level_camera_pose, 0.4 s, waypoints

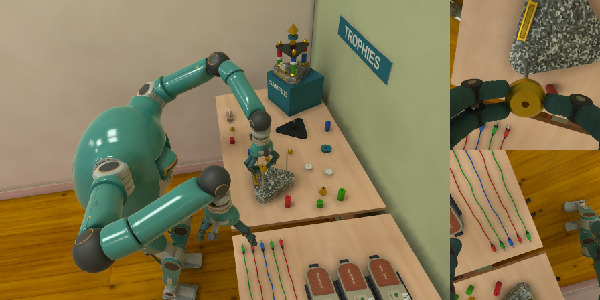R -81 748 476, 0 100 1, -97 0 24, 126, tips 0 -75 146, 12 74 147, -12 74 147. L 46 878 853, 0 100 0, 93 0 37, 30, tips 0 25 129, 12 -22 131, -12 -21 131. Base. Camera 1056, -8 66 74, 99 11 0
R480687369500600501403500524126t500500500i500500500m500500500 L512719463500600500593500537030t500500500i500500500m500500500 B500500500

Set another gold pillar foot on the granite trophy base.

L512722464500600500593500537015t500491496i500507497m500508496
